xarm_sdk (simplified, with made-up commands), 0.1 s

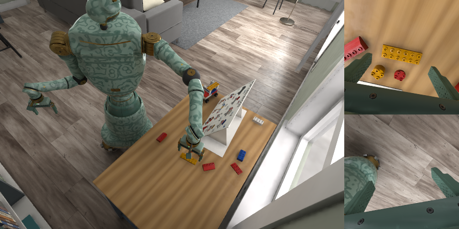R 194 -472 681, 1 0 -100, 5 -100 0, 110. L 618 420 804, -1 2 -100, -57 -82 -1, 110. Base. Camera 1102 230 1741, -62 10 -78, 9 99 6
right.set_servo_cartesian([194.3, -472.0, 680.6, 179.7, -0.6, 2.8])
right.set_gripper_position(850)
left.set_servo_cartesian([618.1, 420.3, 803.9, -179.3, 1.0, -34.6])
left.set_gripper_position(848)
base.move(0.0, 0.0, 0.0)

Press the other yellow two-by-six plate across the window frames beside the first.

right.set_servo_cartesian([194.0, -472.1, 680.6, 179.8, -0.6, 2.8])
left.set_servo_cartesian([619.5, 423.2, 801.8, -178.8, 0.8, -34.4])
base.move(0.2, -0.1, 0.0)
